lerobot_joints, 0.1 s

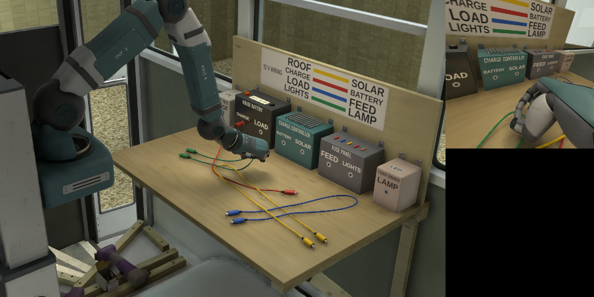R joints 8 47 120 -37 50, 624 -40 43, 42 41 -81, 70 -72 0, 0, tips 18 35 106, 20 48 107, 7 45 63. Torso joints 713. Base. Camera -401 -1137 806, 57 69 -44, 78 -63 1
{"j1.pos": 7.7, "j2.pos": 47.2, "j3.pos": 119.5, "j4.pos": -36.7, "j5.pos": 50.5, "grip.pos": 0, "thumb_x.pos": 17.8, "thumb_y.pos": 35.2, "thumb_z.pos": 106.5, "index_x.pos": 19.7, "index_y.pos": 48.1, "index_z.pos": 107.3, "middle_x.pos": 6.6, "middle_y.pos": 45.1, "middle_z.pos": 62.6, "t1.pos": 713.3, "forward.pos": 0.0, "left.pos": 0.0, "turn_left.pos": 0.0}

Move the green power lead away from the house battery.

{"j1.pos": 6.1, "j2.pos": 41.6, "j3.pos": 122.4, "j4.pos": -33.9, "j5.pos": 50.5, "grip.pos": 0, "thumb_x.pos": 18.0, "thumb_y.pos": 40.3, "thumb_z.pos": 104.1, "index_x.pos": 20.8, "index_y.pos": 42.3, "index_z.pos": 103.6, "middle_x.pos": 6.6, "middle_y.pos": 44.4, "middle_z.pos": 62.7, "t1.pos": 713.3, "forward.pos": -0.1, "left.pos": 0.0, "turn_left.pos": 0.0}
